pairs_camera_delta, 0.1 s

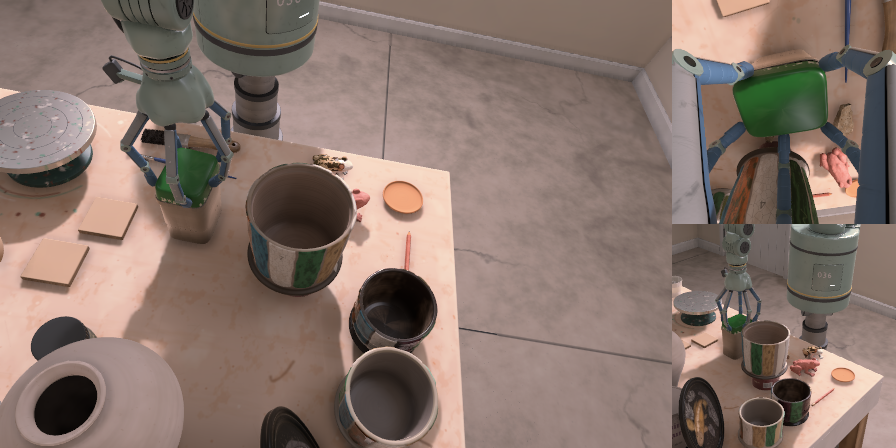R -225 -79 698, -9 58 81, 96 -17 23, 84, tips 0 -62 191, 66 -21 191, 31 42 191, -18 24 192, -51 -17 192. Camera 691, 15 -57 -81

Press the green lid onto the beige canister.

position x=+0 y=-1 z=-1 grip=+2 thumb thumb_x=+0 thumb_y=-2 thumb_z=+0 index index_x=+2 index_y=-1 index_z=+0 middle middle_x=+1 middle_y=+1 middle_z=+0 ring ring_x=-1 ring_y=+1 ring_z=+0 little little_x=-2 little_y=-1 little_z=+0
